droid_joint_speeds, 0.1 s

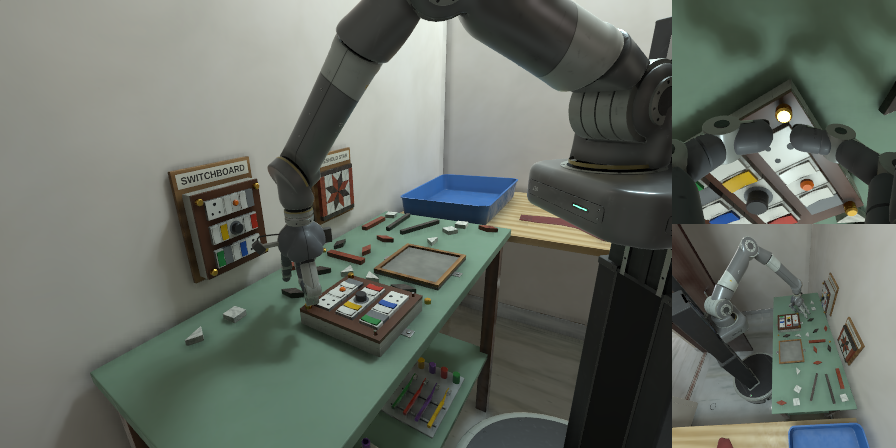R joints -19 57 -36 98 35 49 19, 623 -74 891, 0 0 -100, 29 -96 0, 12, tips 0 -21 156, 30 110 169, 0 15 156, -30 114 165. Torso joints 870. Base. Camera 532 602 1291, 2 -94 -33, -100 0 -8

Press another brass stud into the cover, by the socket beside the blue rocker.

[0.06, -0.41, 0.13, 0.42, -0.19, -0.24, -0.92, 0.86, 0.000, 0.000, 0.000, 0.000, 0.023, -0.025, 0.000, 0.013, 0.010, 0.000, 0.027, -0.021, -0.002, 0.000, 0.000, 0.00]
